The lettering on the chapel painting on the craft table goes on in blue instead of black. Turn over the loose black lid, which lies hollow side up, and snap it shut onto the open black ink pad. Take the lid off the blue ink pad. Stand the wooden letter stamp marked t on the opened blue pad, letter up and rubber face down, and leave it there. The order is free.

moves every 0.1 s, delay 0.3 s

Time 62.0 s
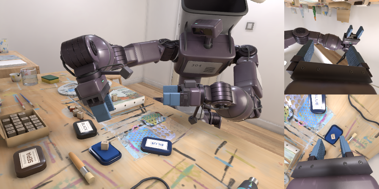C522 R477565365536593499500499400045e470539450 L520558393401510510489490401094e625586441

done
